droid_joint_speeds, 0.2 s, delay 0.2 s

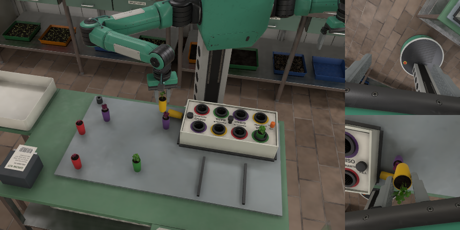R joints 90 75 -82 120 -85 98 45, 467 -387 203, 0 0 -100, 0 -100 0, 32. L joints 108 71 -76 126 -66 111 -119, 398 330 338, 0 0 -100, 0 -100 0, 110. Torso joints 658. Base. Camera 1403 -512 1110, -68 12 -73, 17 99 1

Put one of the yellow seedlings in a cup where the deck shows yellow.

[0.04, -0.58, -0.02, -0.01, 0.04, -0.02, 0.57, 0.73, 0.01, 0.00, 0.00, -0.01, 0.01, 0.01, 0.00, 0.00, -0.004, 0.000, 0.000, 0.00]
